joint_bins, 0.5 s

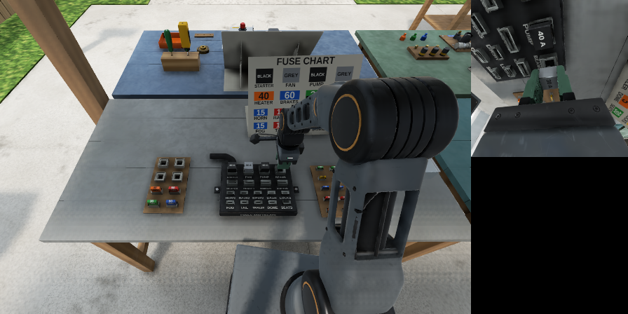R joints -11 25 115 0 39 -87, 460 81 91, 1 0 -100, 99 14 1, 27. Torso joints 534. Base. Head 8 54. Camera 13 176 703, 58 8 -81, 14 -99 0

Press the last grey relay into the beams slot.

128 130 128 128 126 128 0 128 128 128 128 128 128
